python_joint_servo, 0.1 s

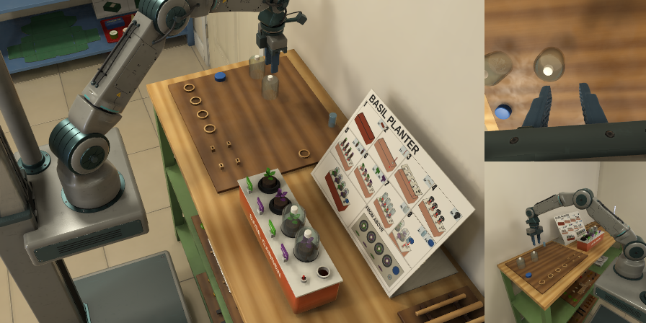R joints -23 44 -5 67 4 69 17, 653 216 152, 0 0 -100, 1 -100 0, 35. Torso joints 523. Base. Camera 112 -1039 1174, 23 65 -73, 94 -35 -1
arm.servo_j([-0.397, 0.774, -0.087, 1.176, 0.064, 1.197, 0.301])
arm.gripper.move(0.035)
torso.move(0.523)
base.move(0.000, 0.000, 0.000)

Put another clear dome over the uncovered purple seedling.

arm.servo_j([-0.424, 0.846, -0.081, 1.121, 0.067, 1.175, 0.334])
